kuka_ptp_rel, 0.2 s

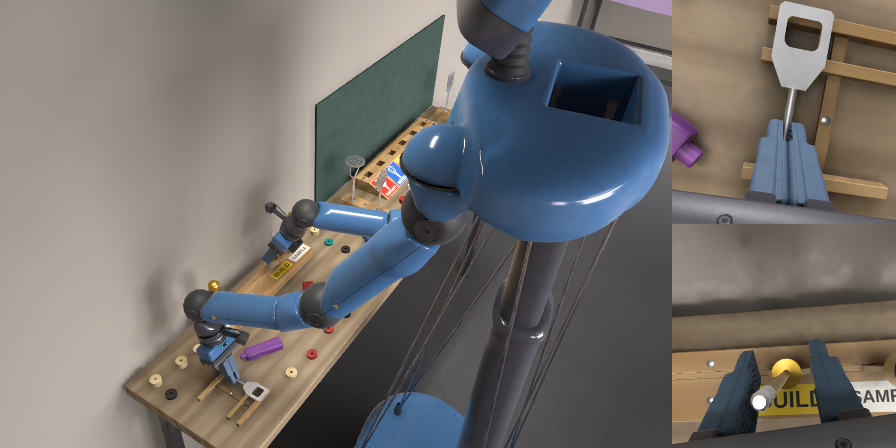R joints -16 7 88 -11 -67 -157, 577 -111 89, 50 -4 -87, -8 -100 0, 41. L joints 4 27 49 -5 -96 -14, 503 267 20, -34 7 -94, 18 98 1, 5. Torso joints 782. Base. Camera -54 1046 1296, 27 -72 -64, -93 -38 3

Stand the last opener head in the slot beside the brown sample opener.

R: GRIP(43.8)
L: GRIP(0.0)
